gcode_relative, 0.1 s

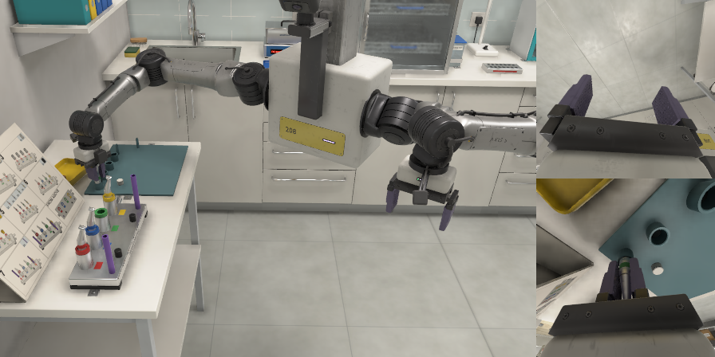R 394 -584 52, 0 0 -100, -100 0 0, 16. L 399 398 303, 0 0 -100, 0 -100 0, 94. Base. Camera 1210 562 851, -72 -45 -53, -54 84 2

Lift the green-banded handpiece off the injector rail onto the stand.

T1 G91 G1 X0.0 Y0.0 Z0.0 A0.0 B0.0 C0.0 S35.1
